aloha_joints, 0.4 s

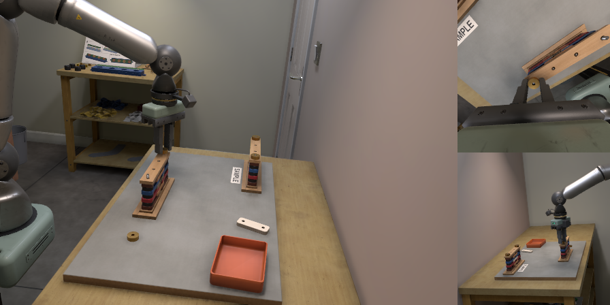R joints 46 5 -29 111 2 65 -135, 157 -389 127, 0 0 -100, -86 51 0, 24. Torso joints 404. Base. Camera -752 -579 501, 93 2 -38, 5 -99 8
[0.803, 0.083, -0.502, 1.941, 0.043, 1.130, -2.353, 0.22, 0.404, 0.000, 0.000, 0.000]

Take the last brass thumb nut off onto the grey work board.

[0.829, 0.078, -0.473, 1.934, 0.037, 1.140, -2.911, 0.19, 0.404, 0.000, 0.000, 0.000]
